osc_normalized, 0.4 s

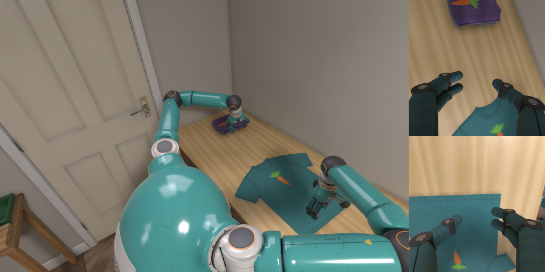R 484 -198 882, -1 0 -100, -100 1 1, 50, tips 0 -34 146, 12 33 147, -12 33 147. L 546 356 956, 31 28 -91, 89 -42 18, 50, tips 0 35 146, 12 -32 147, -12 -32 147. Base. Camera -81 -427 1654, 37 72 -59, 84 -53 -12

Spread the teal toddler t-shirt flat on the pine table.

[-0.006, 0.007, -0.156, 0.000, 0.000, 0.000, 0.21, 0.000, 0.000, 0.000, 0.000, 0.000, 0.000, 0.000, 0.000, 0.000, -0.107, -0.368, -0.165, -0.258, 0.124, 0.209, 0.21, 0.000, 0.000, 0.000, 0.000, 0.000, 0.000, 0.000, 0.000, 0.000, 0.000, 0.000, 0.000]
